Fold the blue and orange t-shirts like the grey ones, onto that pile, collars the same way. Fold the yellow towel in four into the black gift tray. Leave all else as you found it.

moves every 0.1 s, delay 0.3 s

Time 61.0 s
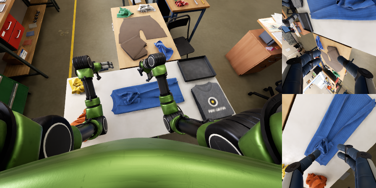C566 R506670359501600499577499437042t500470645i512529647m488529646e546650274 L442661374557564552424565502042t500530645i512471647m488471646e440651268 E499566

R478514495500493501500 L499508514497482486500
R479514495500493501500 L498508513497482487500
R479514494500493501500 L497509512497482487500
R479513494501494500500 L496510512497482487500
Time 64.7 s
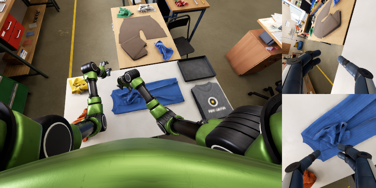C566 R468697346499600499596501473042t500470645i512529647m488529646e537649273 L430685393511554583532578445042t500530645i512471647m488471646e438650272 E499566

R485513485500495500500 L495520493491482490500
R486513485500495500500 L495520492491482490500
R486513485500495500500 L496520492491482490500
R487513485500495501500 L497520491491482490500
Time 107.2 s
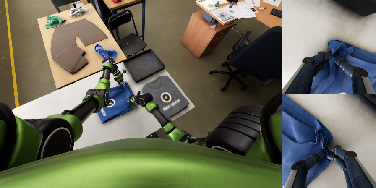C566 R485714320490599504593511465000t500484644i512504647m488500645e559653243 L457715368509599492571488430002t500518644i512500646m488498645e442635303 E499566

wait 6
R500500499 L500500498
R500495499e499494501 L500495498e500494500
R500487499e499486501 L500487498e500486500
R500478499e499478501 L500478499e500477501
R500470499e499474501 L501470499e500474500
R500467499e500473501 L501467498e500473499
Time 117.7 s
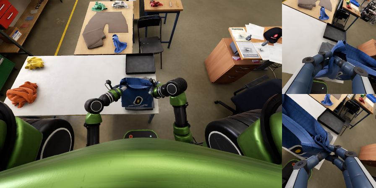C566 R521657333491576564575463554000t500490642i512504647m488494642e557653235 L465658332509569572595474514000t500516643i512500646m488498646e444644206 E499566

hold
hold
hold
hold
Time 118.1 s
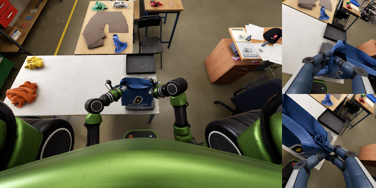C566 R522658333491576564575463554000t500490642i512504647m488494642e559653235 L466658332509569572595473514000t500516643i512500646m488497646e445645206 E499566

hold
hold
hold
hold
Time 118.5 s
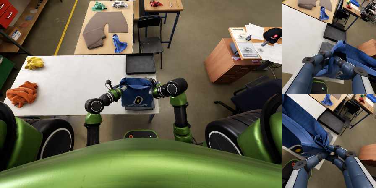C566 R522658333491576564575463554000t500490642i512504647m488494642e558653235 L466658332509569572595474514000t500516643i512500646m488497646e445645206 E499566

hold
hold
hold
R500500499 L500501499
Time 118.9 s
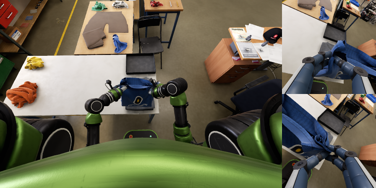C566 R522658333491576564575463554000t500490642i512504647m488494642e558653235 L466658332509569572595474514000t500516643i512500646m488497646e445645206 E499566

R500505499e500506500 L500506499e500506500
R500514499e500514500 L500514499e500514500
R500523499e500522500 L500522499e500522500
R500527499e500526499 L500526499e500526500
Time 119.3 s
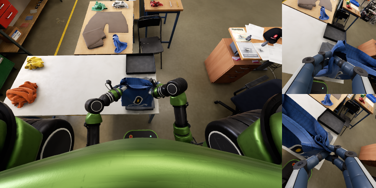C566 R522658333491576564575463554000t500490642i512504647m488494642e558653235 L466658332509569572595474514000t500516643i512500646m488497646e445644206 E499566

R500525500e500527501 L500525500e500528501
R500519500e500522502 L500519500e500522501
hold
hold
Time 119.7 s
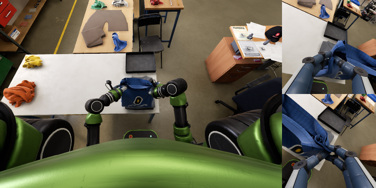C566 R522658333491576564575463554000t500490642i512504647m488494642e558653235 L466658332509569572595474514000t500516643i512500646m488497646e445644206 E499566

hold
hold
hold
hold
hold
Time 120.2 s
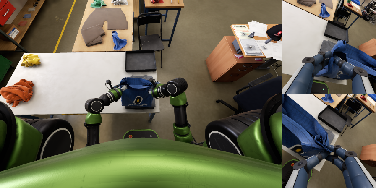C566 R522658334491576564575463554000t500490642i512504647m488494642e558653235 L466658332509569572595474514000t500516643i512500646m488497646e445645206 E499566

R509505494 L508505495
R516511490 L515510492
R516519493499500500500 L515519494499500500500
R511525499 L511525500
R505529508499500500500 L505529508499501500500
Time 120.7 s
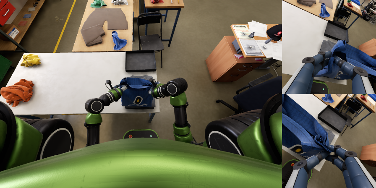C566 R522658333491576564575463554000t500490642i512504647m488494642e558653234 L466658332509569572595474514000t500516643i512500646m488497646e444644205 E499566

R502531513499500500500 L502530514498500499500
R501530518498500500500 L500530518
R500528520497500500500 L500528520498500500500
R500526521 L500527521498500500500
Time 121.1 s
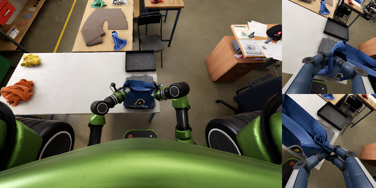C566 R526665333491577564575464555000t500490642i512504647m488494642e558652230 L470665332509570571596474514000t500516643i512499646m488498646e440644205 E499566

R500525522498500500500 L500525522497500500500
R500525523498500500500 L500525523497500500500
R500524524497500500500 L499524523497500500500
R500524524497500500500 L499524524497500500500
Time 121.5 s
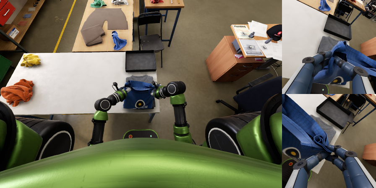C566 R527675339491578562575465556000t500490642i512504647m488494642e557652233 L470675338509571570595474514000t500516643i512499646m488498646e441647211 E499566

R500524523497500500500 L499524524497500500500
R500524523497500500500 L500524524497500500500
R500523523497500500500 L500524523497500500500
R499523523497500500500 L500523523497500500500
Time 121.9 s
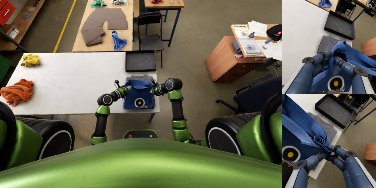C566 R526684347491580559575467557000t500490642i512504647m488494642e556653241 L470684346509574567595474515000t500516643i512499646m488498646e443650220 E499566

R499523524497500500500 L499523523497500500500
R499523524497500500500 L499523524497500500500
R500524524497500499500 L499523524497500500500
R500524524497500499500 L500524524496500500500
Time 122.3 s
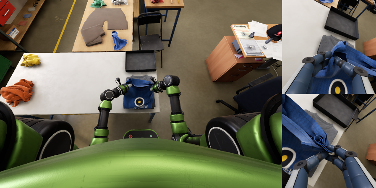C566 R526692355491582556575469558000t500490642i512504647m488494642e555654249 L470692354509576564595475516000t500516643i512499646m488498646e443652229 E499566

R500523524497500500500 L500523524
R500523524497500500500 L500523524497500500500
R500523524497500500500 L499523524497500499500
R500523524497500500500 L499523524497500499500
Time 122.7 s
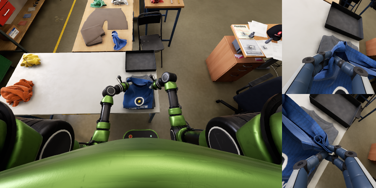C566 R526700363491584553575471559000t500490642i512504647m488494642e554653258 L470700362509578562595475517000t500516643i512499646m488498646e444653239 E499566

R500523524497500500500 L499523524496500500500
R500522524496500500500 L500523524496500500500
R500522524496500500500 L500522524496500500500
R500522524496501500500 L500522524496499500500
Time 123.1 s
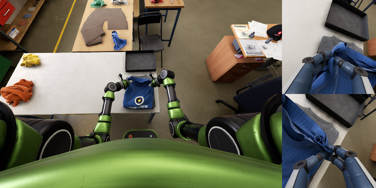C566 R526709371491586550575473560000t500490642i512504647m488494642e553652268 L470708370510580559595476518000t500516643i512499646m488498646e444654249 E499566

R499523525496500500500 L500522525496500500500
R499523525496500500500 L500522525496500500500
R499522525496500500500 L500522525496500500500
R500522525496500500500 L499523525496500500500
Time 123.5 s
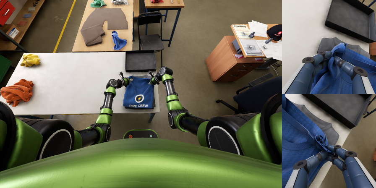C566 R526716379491588546575476561000t500490642i512504647m488494642e552648279 L470716378510583555595476519000t500516643i512499646m488498646e445653261 E499566

R500520523496500500500 L499521523496500500500
R500514516 L499515516
L500507508
Ri500475485
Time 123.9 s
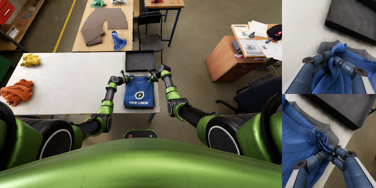C566 R526725388491590542575479562000t500490642i512504647m488494642e551642294 L470724387510586551595477520000t500516642i512499646m488498646e445649274 E499566

hold
hold
hold
R502502501 L499501501
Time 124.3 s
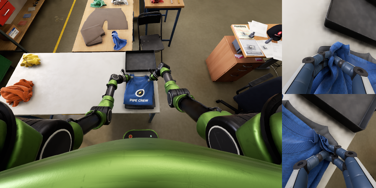C566 R526728392491591539575481563000t500491641i512504647m488494642e551636304 L470728391510587549595478520000t500516642i512499646m488498646e445647282 E499566

R503502503 L498501503
R504502504 L496501504
R504502504 L496502504
L497502503
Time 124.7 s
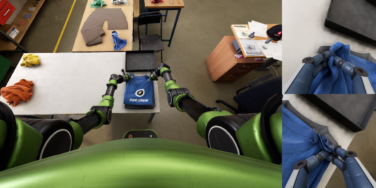C566 R526728393491591539575481563000t500491641i512504647m488494642e551635305 L469728392510587549595478520000t500516642i512499646m488498646e445646283 E499566

hold
R502502500
L499501500
hold
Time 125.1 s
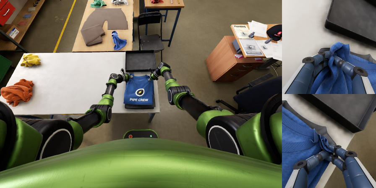C566 R527728394491591539575481563000t500491641i512504647m488494642e551634307 L469728393510587549595478520000t500516642i512499646m488498646e445646285 E499566

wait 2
R502501500t500520489i500476485m500487492 L498501500t500476488i500522486m500520487
R503501500t500509495i500488492m500500498 L497501500t500486494i500509493m500508494
R504501501t500488503i500514499m500518503 L496501500t500506501i500483500m500483500
R505501501t500472505i500526500m500540505 Lt500521503i500467500m500469501
Rt500469505i500533500 L496500499t500525504i500469501m500470502
